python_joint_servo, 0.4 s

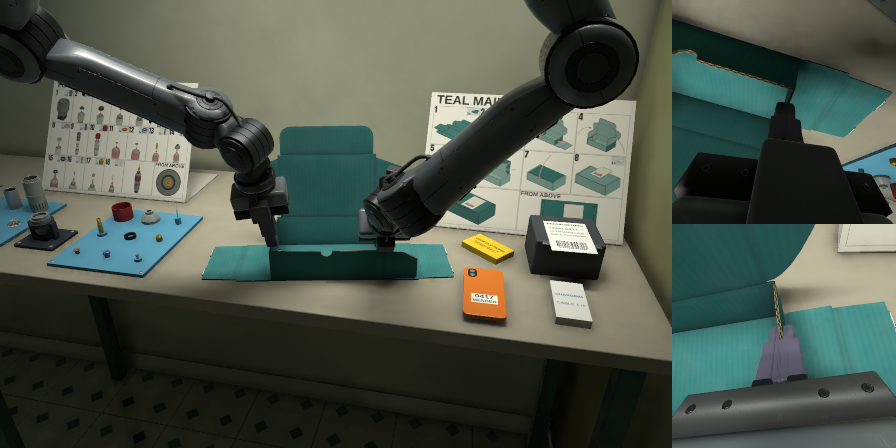R joints -14 33 -67 86 50 -24 -137, 259 -215 42, 71 -5 -70, -7 -100 0, 2. L joints 32 21 -104 95 -22 -63 -56, 227 -2 76, 26 -11 -96, 3 99 -11, 0. Torso joints 728. Base. Camera -628 -66 543, 89 -6 -46, -8 -100 -2
right.servo_j([-0.242, 0.582, -1.170, 1.496, 0.872, -0.424, -2.390])
right.gripper.move(0.002)
left.servo_j([0.554, 0.364, -1.815, 1.660, -0.379, -1.103, -0.979])
left.gripper.move(0.000)
torso.move(0.728)
base.move(0.000, 0.000, 0.000)

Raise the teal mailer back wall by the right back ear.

right.servo_j([-0.242, 0.526, -1.188, 1.375, 0.934, -0.307, -2.374])
right.gripper.move(0.000)
left.servo_j([0.505, 0.410, -1.677, 1.708, -0.557, -1.122, -0.954])
